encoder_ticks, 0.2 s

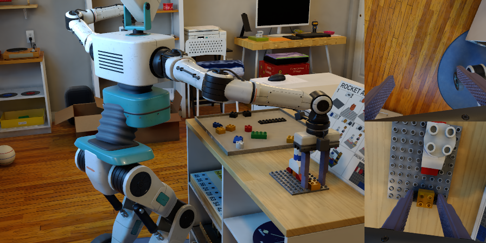R joints 95 111 -104 70 -88 80 75, 164 -747 25, 0 0 -100, 89 -45 0, 49. L joints -9 110 17 93 111 -96 9, 383 503 238, 0 0 -100, 0 -100 0, 128. Torso joints 243. Base. Camera -940 -1388 640, 63 71 -32, 74 -67 -3
3124,3316,861,2843,1046,2959,2906,49,1951,3303,2242,3106,3306,952,2149,128,243,0,0,2048

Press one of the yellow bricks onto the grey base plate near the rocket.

3125,3316,861,2843,1046,2958,2907,50,1951,3303,2241,3106,3306,952,2149,128,243,0,0,2048
